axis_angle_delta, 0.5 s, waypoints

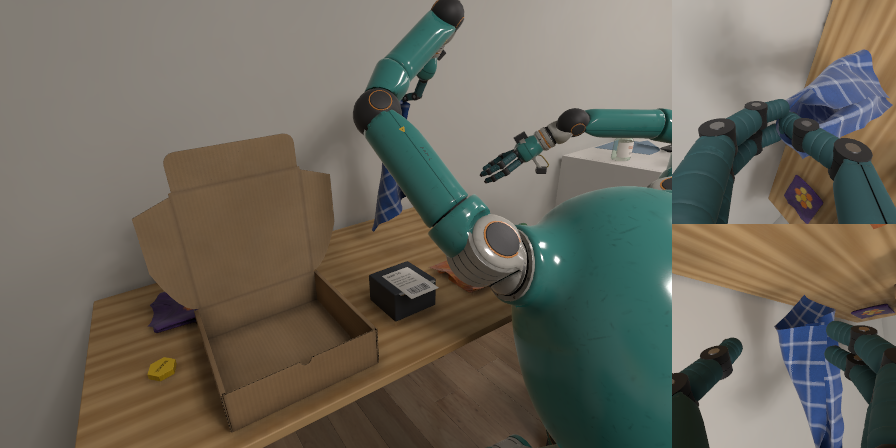R 497 -85 1033, 51 66 -56, -79 61 0, 70, tips 0 -44 146, 12 43 146, -12 43 146. L 577 141 1259, 67 13 -73, -67 -32 -67, 0, tips 0 4 145, 12 -4 147, -12 -7 146. Base. Camera -398 628 1362, 89 -25 -39, -30 -95 -9

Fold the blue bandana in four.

right position: 0.0 0.0 0.0; gripper: 7.0; thumb: 0.0 0.0 0.0; index: 0.0 0.0 0.0; middle: 0.0 0.0 0.0
left position: -1.7 -0.4 3.8; rotation: 0.33 -0.88 -0.35 5.0; thumb: 0.0 -2.8 -1.8; index: 0.0 2.3 -1.3; middle: 0.0 2.0 -1.0
